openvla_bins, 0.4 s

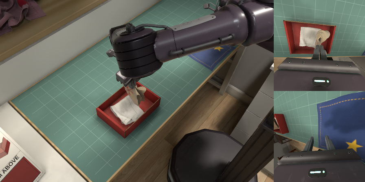R 345 -258 1332, -42 79 45, 53 -19 83, 40. L -18 -25 1062, 6 52 85, 66 -66 36, 3. Base. Camera 979, 3 -61 -79

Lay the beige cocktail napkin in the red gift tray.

128 128 128 128 128 128 93 128 131 132 135 133 124 0 128 128 128
